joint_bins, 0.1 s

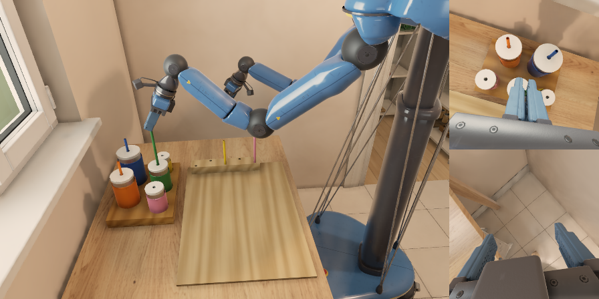R joints 0 21 93 0 -85 8, 660 -215 884, 49 0 -87, -12 -99 -6, 94. L joints 9 42 89 -11 -102 -164, 706 358 1054, 44 26 -86, 51 -86 0, 7. Torso joints 644. Base. Camera 95 1162 1587, 33 -77 -55, -93 -36 -5

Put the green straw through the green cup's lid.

128 128 128 128 128 128 255 128 126 127 128 132 129 0 128 128 128 128
